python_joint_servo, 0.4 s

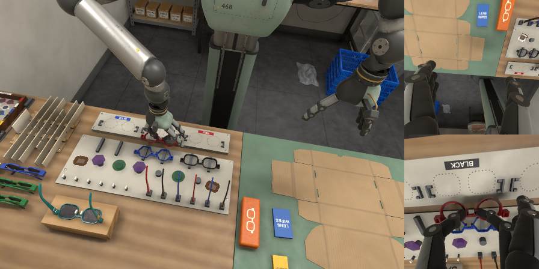R joints 90 43 -118 113 -65 -11 68, 439 -221 50, 0 -1 -100, 1 100 -1, 19, tips 0 -20 145, 23 87 141, 0 17 146, -23 87 141. L joints 138 46 -131 113 -75 28 -122, 486 290 327, 0 0 -100, 0 -100 0, 126, tips 0 76 145, 23 -74 147, 0 -74 147, -23 -74 147. Torso joints 775. Base. Camera 991 -34 815, -61 -4 -79, -16 98 8
right.servo_j([1.569, 0.755, -2.053, 1.965, -1.127, -0.183, 1.179])
right.gripper.move(0.019)
right.move_thumb(0.000, -0.020, 0.145)
right.move_index(0.023, 0.087, 0.141)
right.move_middle(0.000, 0.017, 0.146)
right.move_ring(-0.023, 0.087, 0.141)
left.servo_j([2.413, 0.805, -2.286, 1.967, -1.311, 0.482, -2.122])
left.gripper.move(0.126)
left.move_thumb(0.000, 0.076, 0.145)
left.move_index(0.023, -0.074, 0.147)
left.move_middle(0.000, -0.074, 0.147)
left.move_ring(-0.023, -0.074, 0.147)
torso.move(0.775)
base.move(0.000, 0.000, 0.000)

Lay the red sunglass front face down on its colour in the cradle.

right.servo_j([1.499, 0.528, -1.992, 1.979, -1.170, -0.240, 1.426])
right.gripper.move(0.004)
right.move_thumb(0.000, -0.016, 0.144)
right.move_middle(0.000, 0.013, 0.144)
left.servo_j([2.401, 0.808, -2.290, 1.972, -1.300, 0.468, -2.117])
torso.move(0.781)
